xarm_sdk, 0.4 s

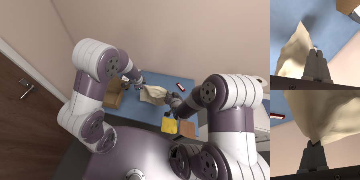R 438 -116 1086, 84 17 -51, -9 98 18, 2. L 444 87 1092, 39 -10 -91, 87 35 33, 2. Base. Camera 12 17 1675, 55 14 -82, 24 -97 0
right.set_servo_cartesian([437.8, -116.1, 1086.1, 160.8, 57.5, 168.9])
right.set_gripper_position(22)
left.set_servo_cartesian([444.3, 87.1, 1092.3, 159.9, 13.1, 107.4])
left.set_gripper_position(21)
base.move(0.0, 0.0, 0.0)

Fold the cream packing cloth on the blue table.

right.set_servo_cartesian([405.8, -108.9, 1088.4, 167.9, 40.3, 175.1])
right.set_gripper_position(24)
left.set_servo_cartesian([385.9, 96.8, 1091.8, 170.8, 6.1, 109.2])
base.move(-0.1, 0.0, 0.0)
